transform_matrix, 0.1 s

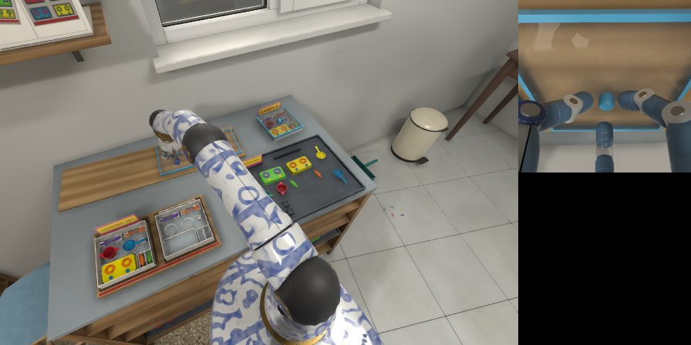R 767 119 36, 37 -3 -93, 54 82 19, 29, tips 0 -21 146, 20 12 146, -20 11 146. Base. Camera 6 118 781, 55 -27 -79, -44 -90 0
matrix: -0.762 0.535 0.365 0.767 0.566 0.824 -0.028 0.119 -0.316 0.186 -0.931 0.036; gripper: 0.029; thumb: 0.000 -0.021 0.146; index: 0.020 0.012 0.146; middle: -0.020 0.011 0.146
base: 0.000 0.000 0.000

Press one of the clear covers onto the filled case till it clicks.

matrix: -0.764 0.537 0.356 0.767 0.568 0.823 -0.024 0.119 -0.306 0.184 -0.934 0.030; gripper: 0.022; thumb: 0.000 -0.017 0.146; index: 0.016 0.009 0.146; middle: -0.015 0.008 0.146
